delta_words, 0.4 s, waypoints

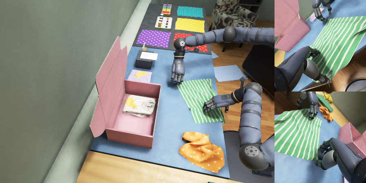R 258 750 789, 0 100 0, -6 0 -100, 32, tips 15 24 124, 21 71 125, 4 70 125, -12 71 121, -28 73 109. L 433 772 576, 3 100 -1, 96 -3 -27, 96, tips 15 9 124, 21 -103 125, 4 -103 125, -12 -103 121, -27 -102 104. Base. Camera 1588, 0 73 68, 100 1 0

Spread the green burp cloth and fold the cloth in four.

R down 4 near 6 ccw 2t500500500i500500500m500500500r500500500l500500500 L right 1 down 1 tipaway 0t500500500i500500500m500503501r500500500l500499499 B500500500
